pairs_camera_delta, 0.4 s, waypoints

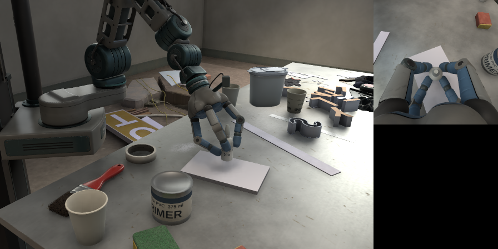R 100 54 851, 41 89 -18, -90 43 11, 30, tips 0 -24 156, 24 0 156, 0 25 157, -25 0 157. Camera 450, 2 -92 -39

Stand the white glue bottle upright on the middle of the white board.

position x=+0 y=+8 z=+3 rotation rx=+1.7 ry=-0.4 rz=+1.0 grip=-15 thumb thumb_x=+0 thumb_y=+6 thumb_z=-3 index index_x=-11 index_y=+0 index_z=-5 middle middle_x=+0 middle_y=-12 middle_z=-6 ring ring_x=+12 ring_y=+0 ring_z=-5
